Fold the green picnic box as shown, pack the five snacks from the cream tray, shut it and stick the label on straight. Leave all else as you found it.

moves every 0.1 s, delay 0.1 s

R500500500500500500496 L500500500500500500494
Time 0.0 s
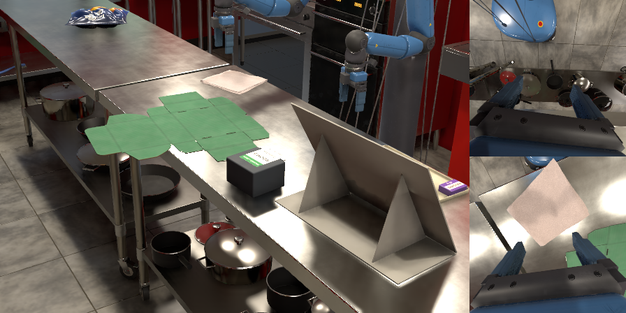C527 R487677829500600500539500408094e552643867 L600710769500600500539500408094e667663811

R499504495500501501500 L491497502499509500500
R498510488499502502492 L476492504498522501489
R497515483499502502500 L467489505498530501500
R497516481499503503488 L465489506498533501494
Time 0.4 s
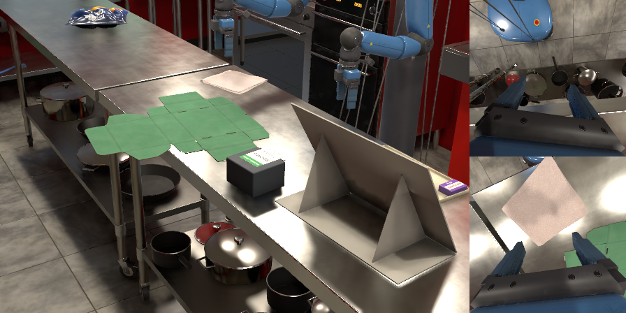C527 R486680826498600499537500407087e552643866 L593708770499600498518498402083e664664808

R497516481499503503500 L464489506498535501500
R497515482499503503496 L465488506498535502494
R497514482499503503500 L466488506498535502500
R497514482498503503496 L466488506497536502495
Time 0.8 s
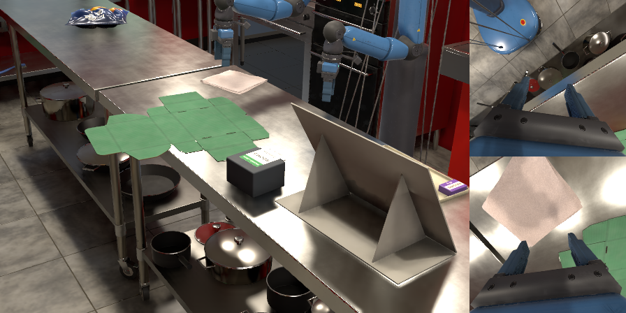C527 R485687817494600498533501406078e553642863 L577703773495600496466495406071e654666801

R497515482498503503500 L465488506497536502500
R497516482499503503496 L465489506498535501494
R497515482499503503500 L465489506498534501500
R497515482499502504500 L465488506498532502500
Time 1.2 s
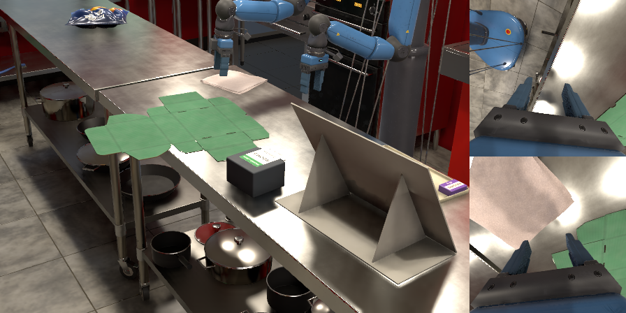C527 R483694809490599497528500404070e553640859 L562698775491600495423490437060e642666797

R498511487499502503500 L474491505498523502500
R499504494 L489496502499510501500
hold
hold
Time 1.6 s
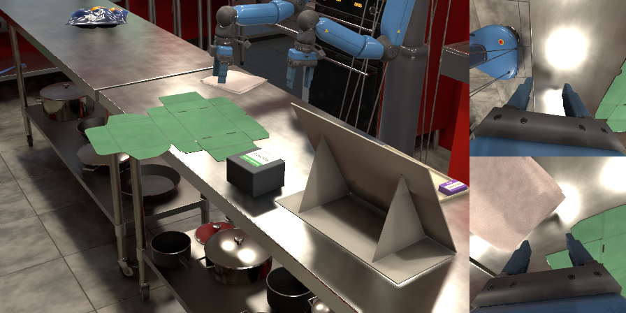C527 R482698804487599497526500403070e553638857 L553695777489599496409488461060e633665795

R501499501
L501500500500500500500
R500500500
B503503502
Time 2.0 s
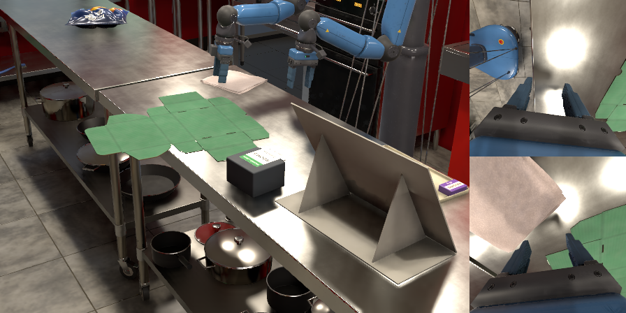C527 R483697805487599496526500404070e553638857 L553695777488599496409488461060e633665795

B509508505
B515513507
B519517510
B523522513
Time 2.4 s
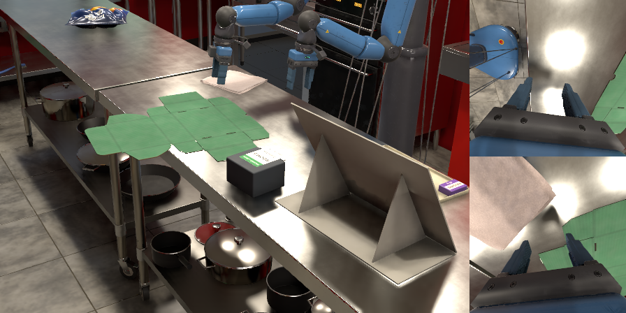C527 R481697797486599496528500404070e551638851 L552695771488599496409488460060e632665791

B527525514
B530527515
B531529517
B531530517
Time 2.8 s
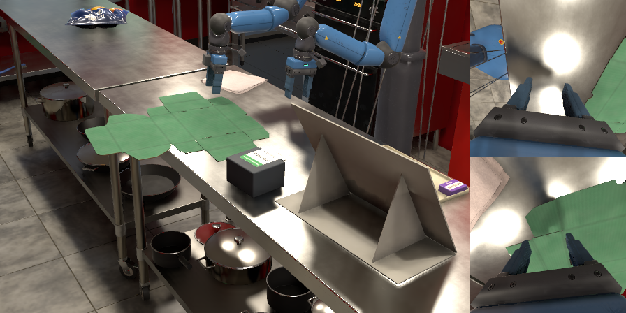C527 R477697774487599495532500405070e545638833 L549695751489599495411488456060e628665777

B531529517
B530527516
B527525515
L500499501 B524522513
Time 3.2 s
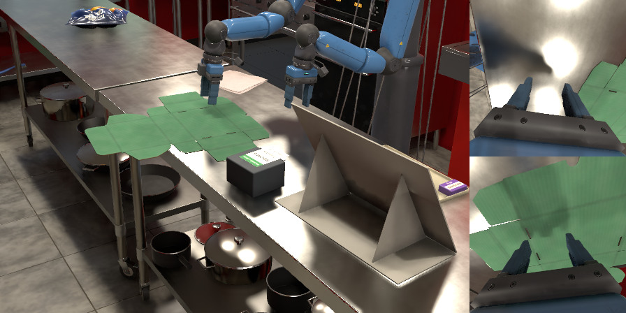C527 R474698749487599495537500407070e539638811 L547695729489599495414488451060e625665759

B520518510
B515514508
B509509506
B504504502
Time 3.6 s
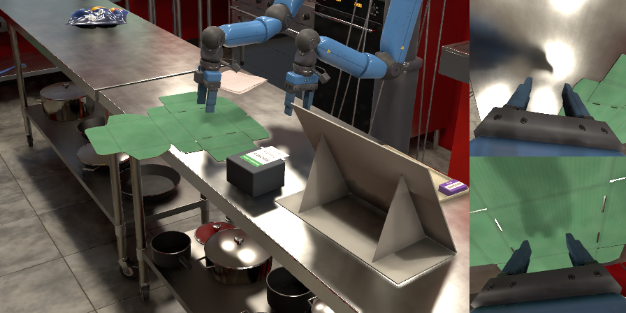C527 R473698733487599495540500408070e535638796 L547695716489599495415488448060e623665747

hold
hold
hold
hold
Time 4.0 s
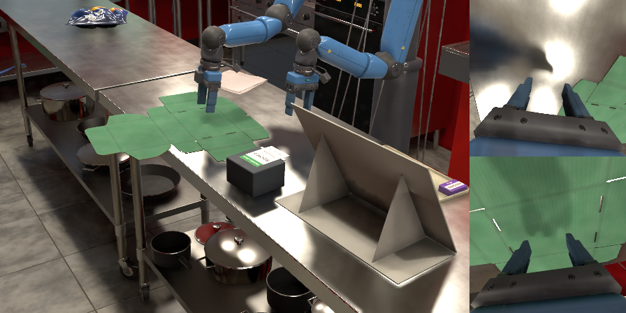C527 R473697733487599494540500408070e535638795 L547695716489599494415488448060e623665746

hold
R499521501
R498537504
R499527505
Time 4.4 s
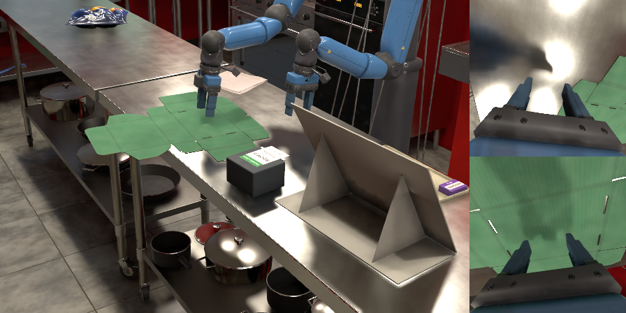C527 R473704733487599495540500408070e535638795 L547695715489599495415488448060e623665746

R499508502
hold
hold
R501500500
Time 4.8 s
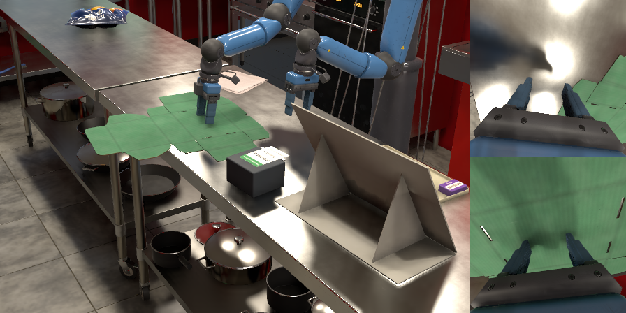C527 R472708734487599494540500408070e534638795 L547695716489599495415488448060e623665746

R501502500
R500504500
R500505500
R500506501
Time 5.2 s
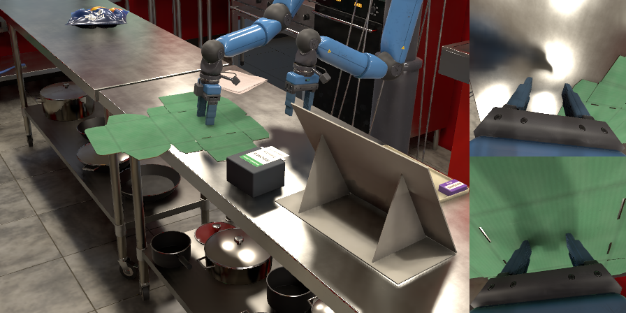C527 R472709734487599494540500408070e534638795 L547695716489599495415488448060e623665746

R500508501
R500500500
hold
hold
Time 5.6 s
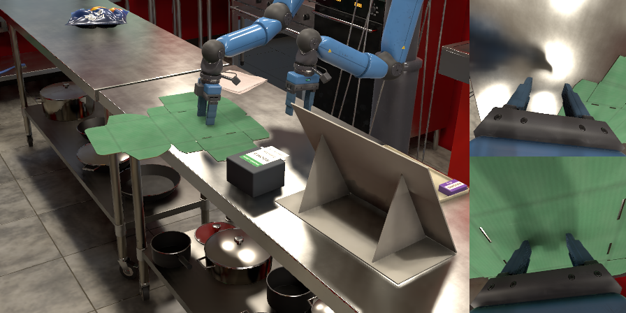C527 R472708734487599495540500408070e534637794 L547695716489599495415488448060e623665746

hold
hold
hold
R500504501
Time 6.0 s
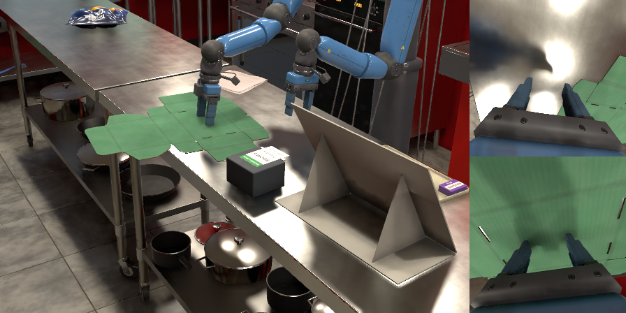C527 R472709734487599494540500408070e534637794 L547695716489599495415488448060e623665746

R501507501
R509508500500499500500
R517508499501497499500
R523508498501496499500
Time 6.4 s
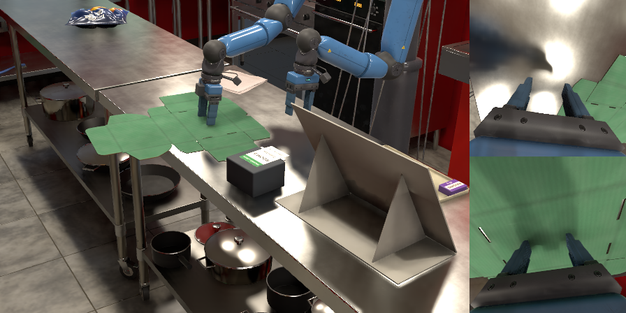C527 R474709734486599494541500409070e535638795 L547695716489599494415488449060e623665746

R526508498501496499500
R527508498501497499500
R527508498501497499500
R526508498501496499500
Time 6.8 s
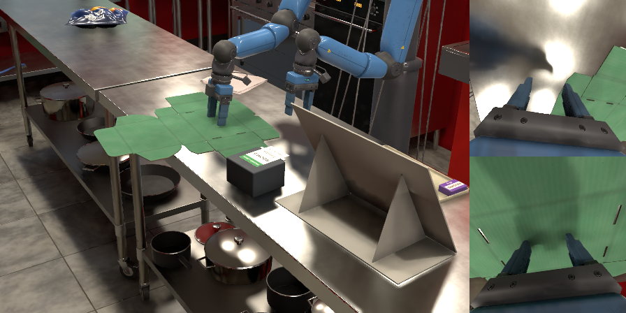C527 R483709733487599493545500411070e541644797 L547695716489599494415488448060e623665746

R525508498501496499500
R525508499501496499500
R525508499501496499500
R526508498501496499500
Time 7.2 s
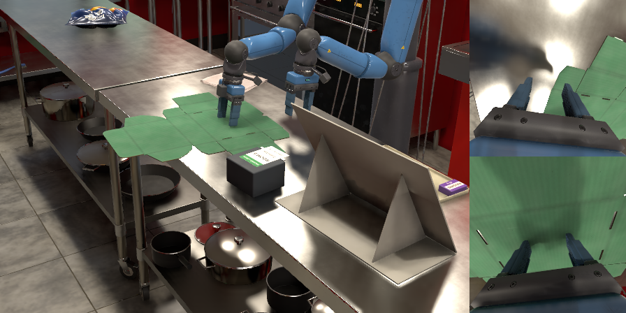C527 R492709732487599493549500413070e547648799 L547695716489599494415488448060e623665746

R526508498501496499500
R526508499501497499500
R524508498501497499500
R516508499
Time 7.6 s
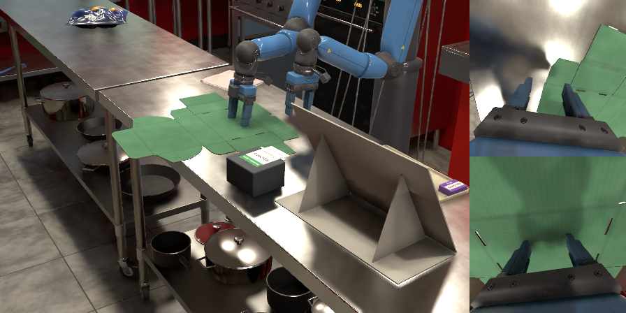C527 R501709731487599492553500415070e552651801 L547695716489599494415488448060e623665746

hold
R505508501501499499500
hold
R504506501 L498501501
R503493502501498499500 L492504512500501499500
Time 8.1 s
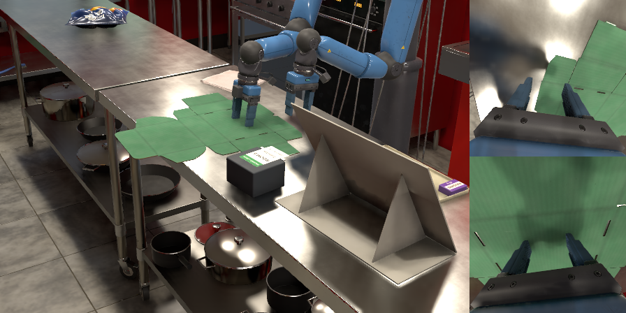C527 R503709730487599492554500416070e554652802 L547695716489599494415488448060e623665746

R501480502500494499497 L485508523501503498500
R493479500498485500497 L483509528501503499500
R488491502498474500500 L484509527500503499500
R484497503497462501500 L485509524500502499500
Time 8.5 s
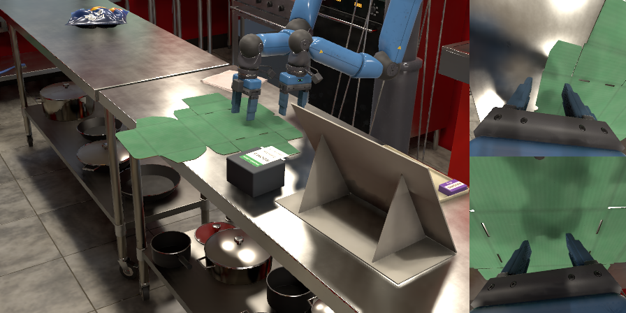C527 R503703730489599490563499423067e553653803 L542698724491599496413490451060e620665746

R480498503496453501496 L486508522501502499500
R479498503495449501500 L488507518501502499500
R480499503495448501500 L490505515501502499500
R482499503496452502500 L493504512
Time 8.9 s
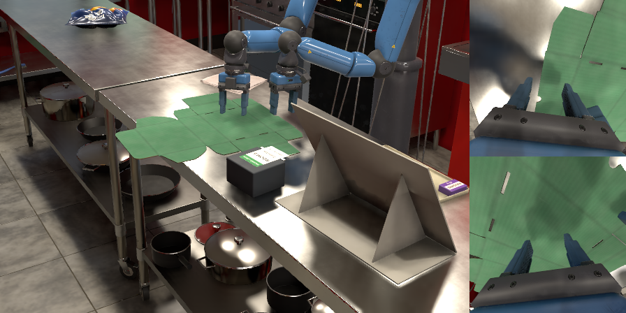C527 R495702732498598480598497478063e547651804 L536702734493600496412492454060e616664747

R484499503496459502497 L495503510
R488500502497471501500 L496502506500501500500
R493501501498482500500 L498501504
R497506501499491500500
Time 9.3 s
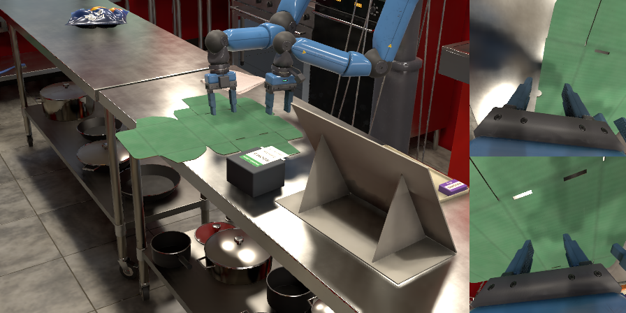C527 R488702733510597477593499538060e539646803 L533703738493600497411493455060e614664748

R500513501
R501514500
R500512500
R500510500
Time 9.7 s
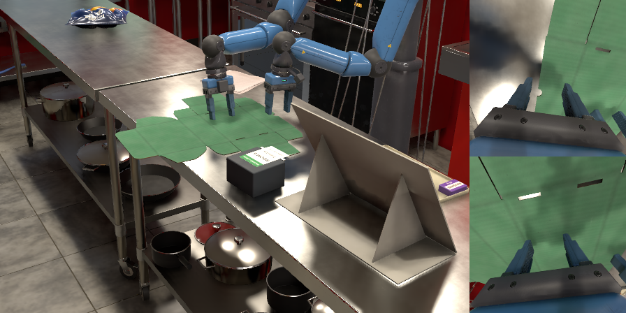C527 R487707733512597477589500545060e537645802 L533703738493600497411493455060e614664748

R500509500
R501510501
R501512501
R501513501
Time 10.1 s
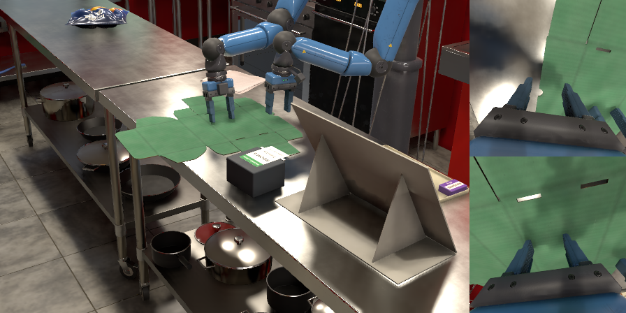C527 R487708733512596476589500545060e537644802 L533703738493600496411492456060e614664748

hold
hold
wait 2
L496501498
L495501498
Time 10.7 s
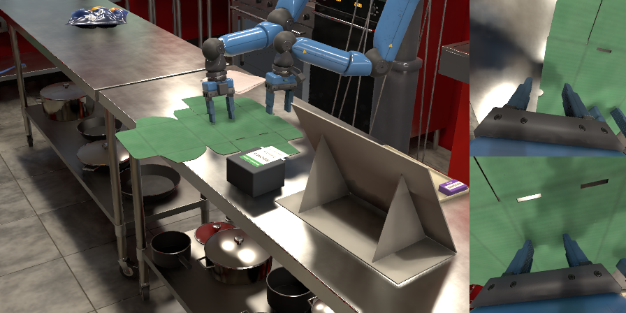C527 R487708733512597477589500545060e537644801 L533703738493600496411492455060e614664748

L496501498
hold
hold
R501514500 L497508498
R501515500 L496515497501500499500
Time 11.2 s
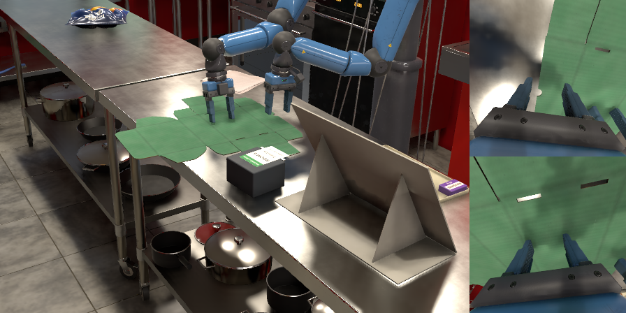C527 R487708733512597477589500545060e537644801 L533703738493600496411492455060e613663748

R501517501 L496517496
L495515495
R501518501 L496510496
hold
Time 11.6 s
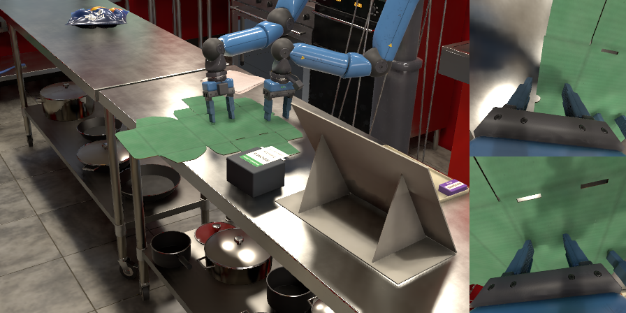C527 R487708733512597477589500545060e536643801 L532709737494600497411493455060e613663748

L494504496
L491504495
L488504493
L487501493
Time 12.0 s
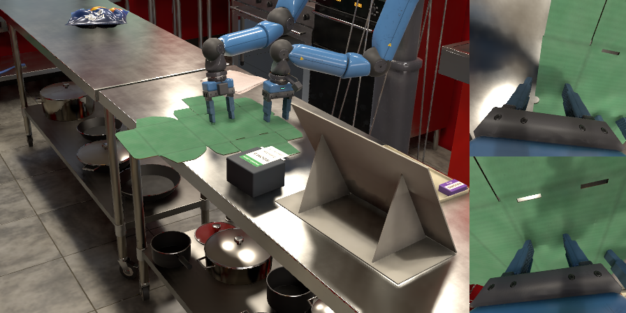C527 R487708733512597476589500545060e536643801 L531709737495600498411494455061e611663747

L487490493
L488476494
L484470492
R502518501 L482473492499500502500
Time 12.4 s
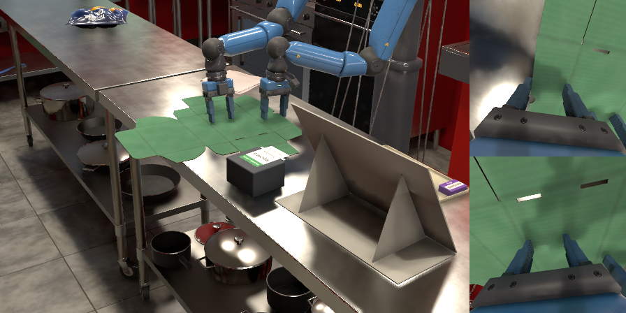C527 R486708733511597477589500545060e536643801 L529705735495600498411495455061e608662747

L494484498499500507500
L508498504498500512500
L514515506498501515500
L508523503498501517500
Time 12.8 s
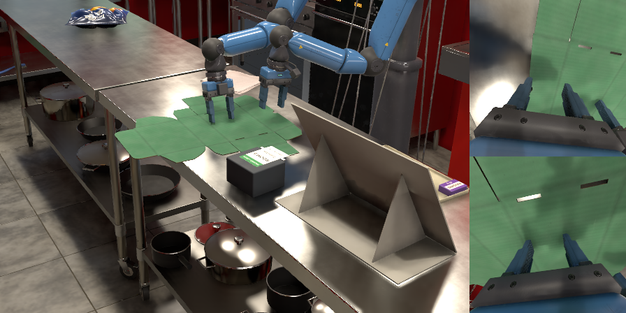C527 R486708733512597477589500545060e537644801 L528698735486599496412486456060e612663747

L495516494501503521500
L483502486503505523500
L480484483504504518500
L476470480502503512500
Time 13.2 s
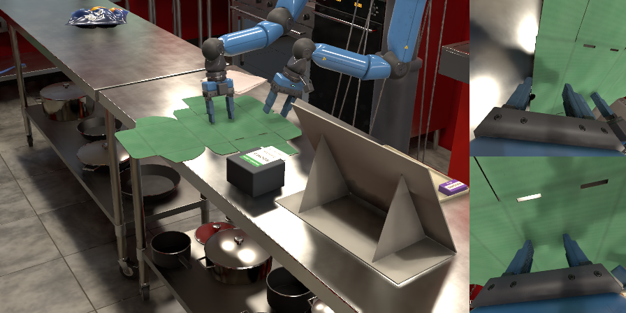C527 R486708733511597476590500545059e536643801 L529703735458591498418461459062e630666749

L474475478502502505500
L472484476503501500500
L471494474505501493500
L471503474507501486500
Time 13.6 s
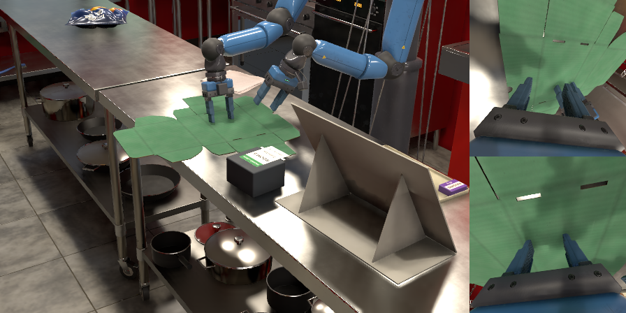C527 R486708733511597477589500545059e536643801 L519692726449586503421454460060e622665746

L471511477508500482500
L473515482508500482500
L483511489506500489500
L497503495
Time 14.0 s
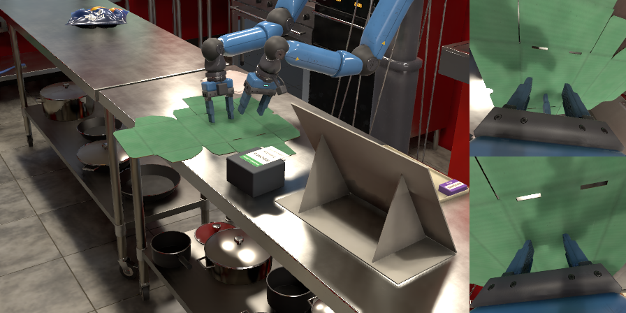C527 R486708733511597477589500545059e536643801 L508696716470594514413479457060e598657736

L520494498497499504500
L539488497495499509500
L545494491497500507500
L542504481501501503500
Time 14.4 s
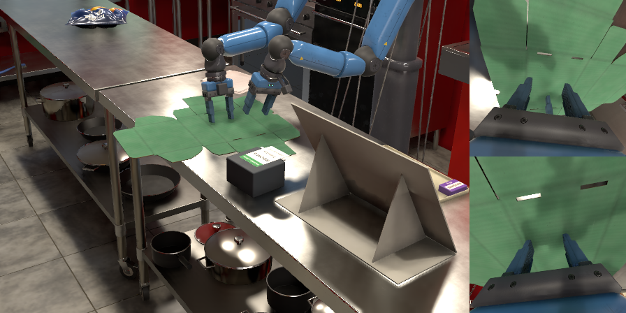C527 R486708733511597476589500545059e536643801 L516693715467593512414475456060e606660738

L539516470504501500500
L535523465505501498500
L521518476504501498500
L505507491
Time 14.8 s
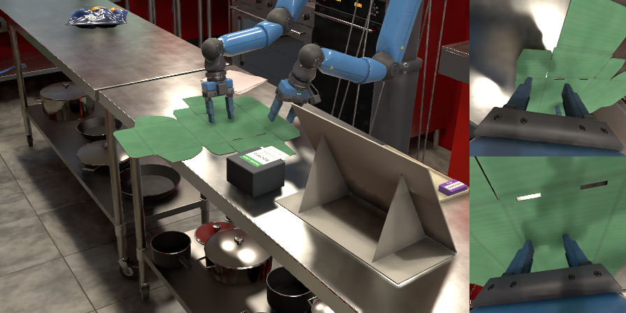C527 R486708733511597477589500545059e536643801 L534698705465592516414474456060e618664738

L498502498
hold
hold
hold
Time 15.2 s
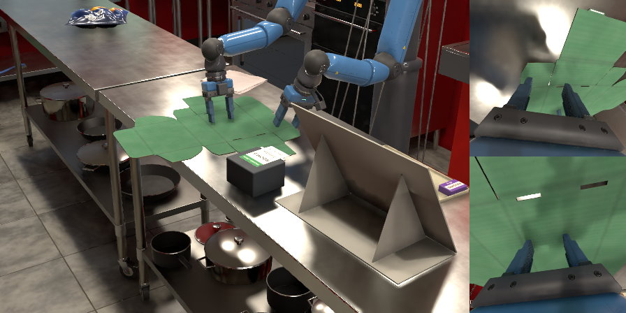C527 R486708733511597477589500545059e536643801 L536699703465592517413475456060e619664738

L497502498
hold
hold
hold
L482495490500502500500
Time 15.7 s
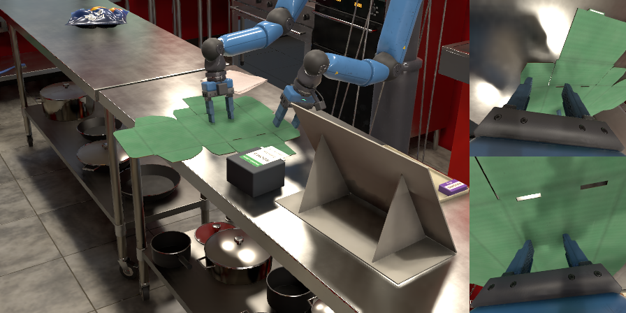C527 R486708733511597477589500545059e536643801 L536699702465592517413476456060e619664738

L467490480501503499500
L463496476506503497500
L466508477512503495500
L465512486514502494500
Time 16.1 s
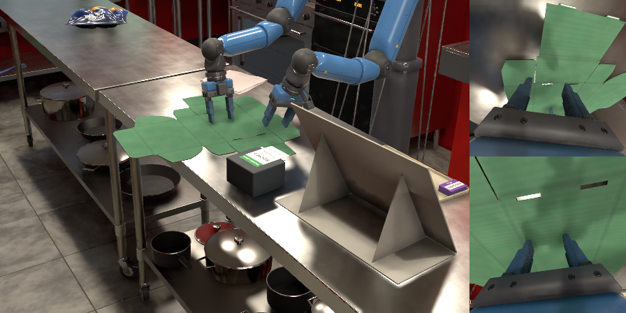C527 R486708733511597476589500545059e536643801 L526697696468592522411479459060e607659729

L462511497512501494500
L462511512509500495500
L466510525507500496500
L476509535506501497500
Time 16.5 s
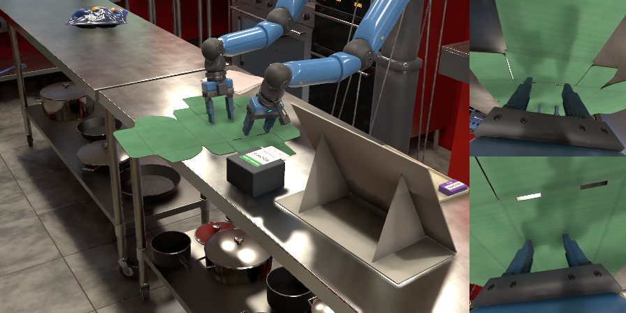C527 R486708733511597477589500545059e536643801 L511701695476589539409494458060e590647718

L485507540504503499500
L497504541499515507500
L507500539494528514500
L507500525495522512500
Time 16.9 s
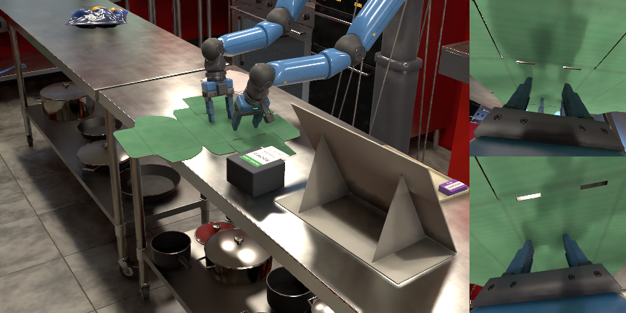C527 R486708733511597477589500545059e536643801 L505703712479587545405494468060e587647723

L500500505498508505500
L488496475496501503500
L478489448492500505500
L481486438489499505500
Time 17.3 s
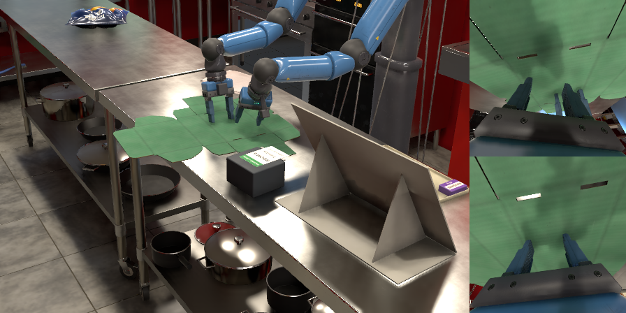C527 R486708733511597476589500545059e536643801 L506702715477588543403480488060e589650726

L489487440487498503500
L490492454490494502500
L487498468494491501500
L485503476498486500500
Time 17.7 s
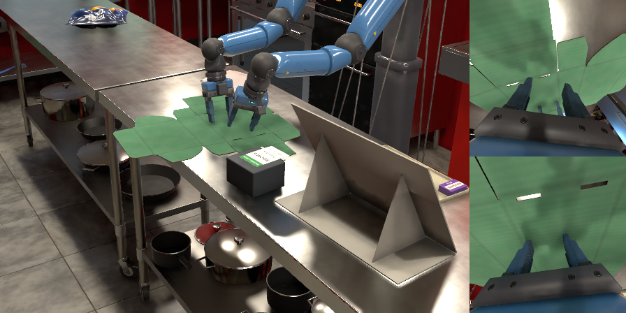C527 R486708733511597477589500545059e536643801 L500696691470592527405472488060e584643718

L484503479500480500497
L485504481503473500500
L485504482505467499500
L485505484508460498500
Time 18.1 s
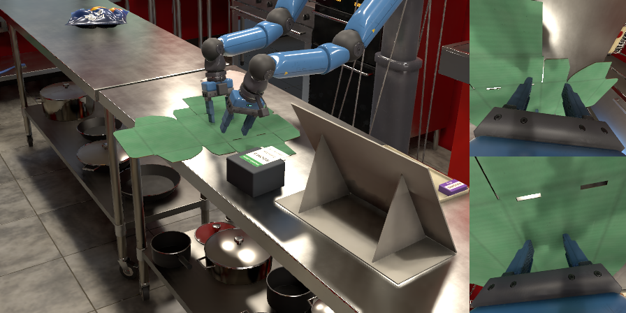C527 R486708733511597477589500545059e536643801 L495696682464592517412473461057e582640715

L486506486510455497497
L489507490509459497500
L491506493508465498500
L493506494508468498500
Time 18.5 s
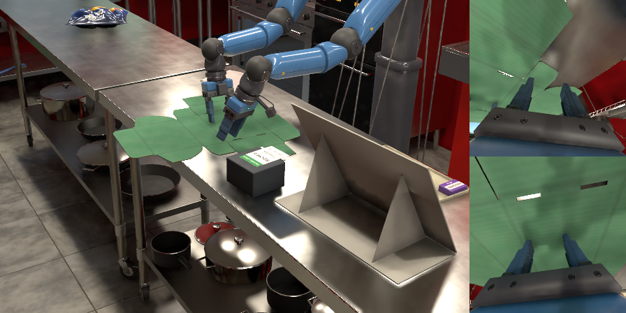C527 R486708733511597477589500545059e536643801 L490698676460591505452484414054e580638715

L493506495508469498500
L493507496508469498500
L494508496509468498496
L495508496509467499500
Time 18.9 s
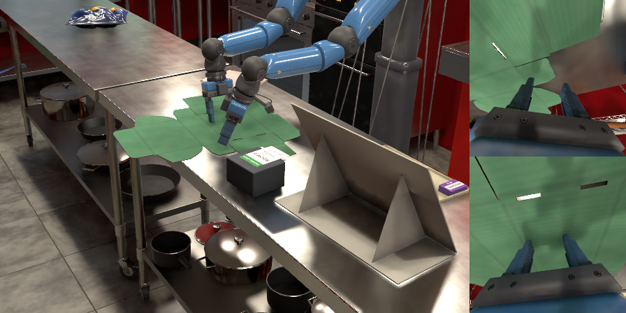C527 R486708733511597477589500545059e536643801 L488699675462592497497496400054e578637716

L495508497509468499500
L496506498506480499500
L497503498502493499500
hold
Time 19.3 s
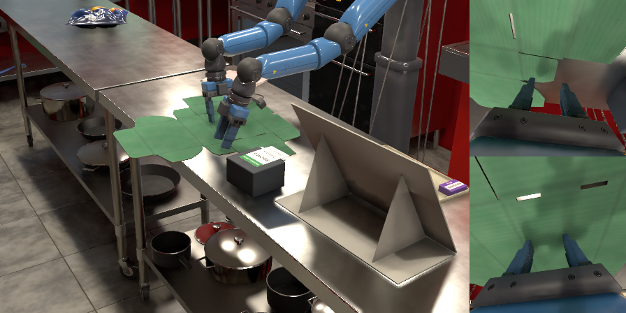C527 R486708733511597477589500545059e536643801 L487701674465593493538507408050e576635717

hold
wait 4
L497503499
hold
hold
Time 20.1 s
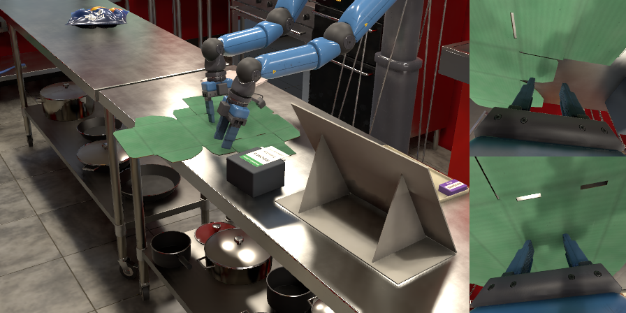C527 R486708733511597477589500545059e536643801 L487702674465594492539507408050e576635717

hold
L498509500
L498516503
L498519504
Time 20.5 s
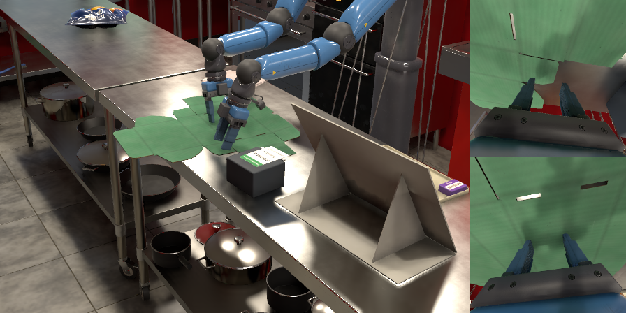C527 R486708733511597477589500545059e536643801 L487704675465594492539507408050e576634717

L498517503
L498511501
L497505500
L496504503
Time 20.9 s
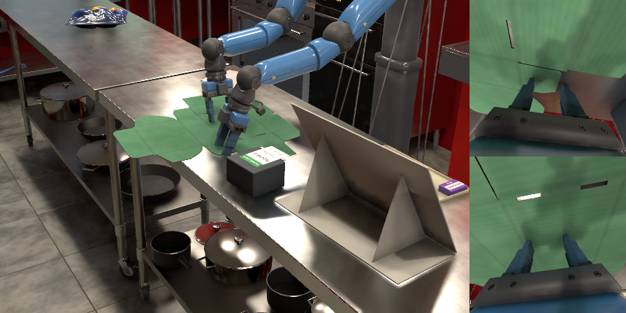C527 R486708733511597476589500545059e536643801 L487708676465593492539507408050e575634717

L495504506
L494504508
L493502508
L493490507
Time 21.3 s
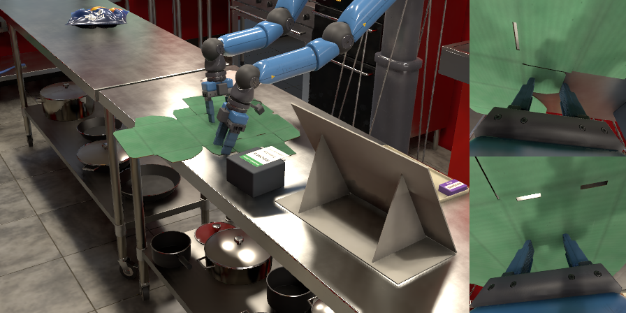C527 R486708733511597477589500545059e536643801 L487708678466594491539506408051e575635718

L493476509
L490472514
L490476516503501501500
L496487504507502502500
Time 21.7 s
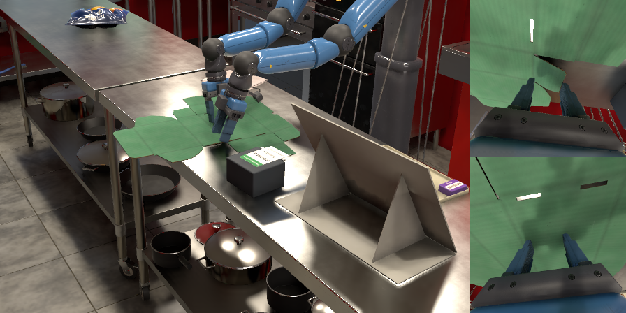C527 R486708733511597477590500545059e536643801 L485698681466594491539506408051e576637721

L503501487510504504500
L506517480512504505500
R503518502501500500500 L505528485513504506500
L500522502516502509500
